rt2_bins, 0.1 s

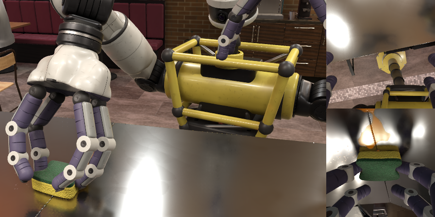R 893 -102 42, 47 3 -88, -7 100 0, 68, tips 29 -50 235, 29 44 235, -29 37 234, -29 -36 234. L 513 223 220, 0 0 -100, 0 -100 0, 202, tips 29 117 235, 29 -117 235, -29 -117 235, -29 117 235. Camera 1278 311 395, -83 -40 -39, -44 90 0

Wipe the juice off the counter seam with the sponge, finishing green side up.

0 118 126 128 128 128 128 188 128 128 128 128 128 128 128 128 128 128 128 128 128 128 128 128 128 128 0 128 128 128 128 128 128 128 128 128 128 128 128
